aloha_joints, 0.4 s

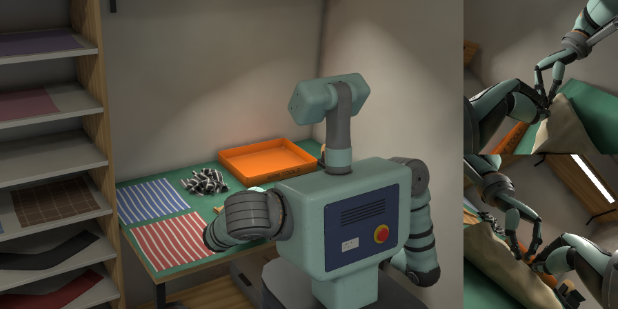R joints -10 12 -2 123 11 -18 10, 467 -255 56, 77 6 -64, 64 5 77, 0, tips 11 34 105, 16 43 105, 3 40 106. L joints 57 5 -52 63 123 -33 -70, 474 -225 49, 6 -69 -72, -6 72 -70, 2, tips 13 -32 104, 18 -46 105, 3 -47 105. Torso joints 197. Base. Camera -789 782 1013, 78 -44 -44, -49 -87 2
[0.988, 0.085, -0.912, 1.108, 2.152, -0.576, -1.226, 0.02, 0.013, -0.032, 0.104, 0.018, -0.046, 0.105, 0.003, -0.047, 0.105, -0.172, 0.214, -0.029, 2.154, 0.186, -0.308, 0.173, 0.00, 0.011, 0.034, 0.105, 0.016, 0.043, 0.105, 0.003, 0.040, 0.106, 0.197, 0.000, 0.000, 0.000]

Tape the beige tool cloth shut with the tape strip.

[0.988, 0.083, -0.911, 1.105, 2.153, -0.577, -1.228, 0.07, 0.012, -0.029, 0.105, 0.018, -0.046, 0.105, 0.003, -0.047, 0.105, -0.170, 0.214, -0.030, 2.153, 0.187, -0.308, 0.174, 0.03, 0.013, 0.027, 0.104, 0.018, 0.053, 0.106, 0.003, 0.054, 0.106, 0.197, 0.000, 0.000, 0.000]
